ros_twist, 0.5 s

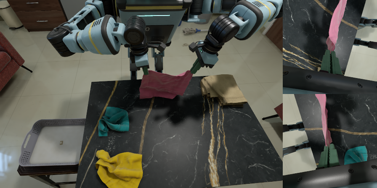R 448 -52 988, -3 21 -98, 100 1 -3, 2. L 450 168 987, -2 -20 -98, -100 -1 3, 2. Base. Camera 918 -103 1471, -58 4 -81, 6 100 1

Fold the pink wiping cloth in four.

right_twist: {linear: {x: 0.075, y: 0.000, z: -0.048}, angular: {x: 0.00, y: 0.10, z: -0.01}}
right_gripper: {position: 0.000}
left_twist: {linear: {x: 0.073, y: 0.001, z: -0.049}, angular: {x: -0.01, y: 0.10, z: 0.01}}
left_gripper: {position: 0.004}
cmd_vel: {linear: {x: 0.000, y: 0.000}, angular: {z: 0.000}}
